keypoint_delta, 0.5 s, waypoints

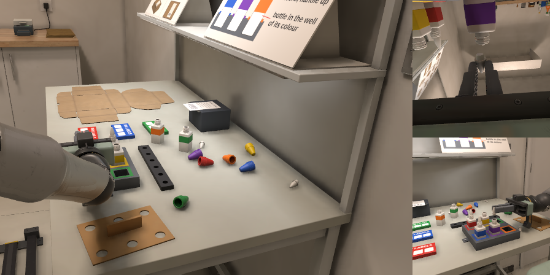R -279 347 793, -38 -4 92, -93 1 -38, 11. Base. Camera 465, 2 39 92, 100 -5 0

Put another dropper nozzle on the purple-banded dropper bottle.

R496506500494496498504495501
